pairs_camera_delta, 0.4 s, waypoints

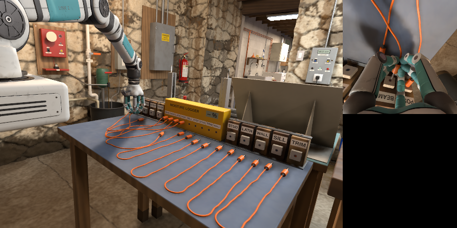R -204 -15 1118, -4 96 26, -26 -26 93, 13, tips 0 -15 144, 13 -4 144, 6 9 143, -7 16 145, -16 -9 145. Base. Camera 1074, 6 -97 -24

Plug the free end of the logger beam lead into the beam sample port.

position x=+12 y=-4 z=+11 rotation rx=-1.6 ry=-0.5 rz=+1.5 grip=-12 thumb thumb_x=+0 thumb_y=+2 thumb_z=-1 index index_x=-3 index_y=+0 index_z=-2 middle middle_x=+0 middle_y=-1 middle_z=+0 ring ring_x=+0 ring_y=-7 ring_z=-3 little little_x=+5 little_y=+5 little_z=-3 | base forward=+0 left=+0 turn_left=+0.0
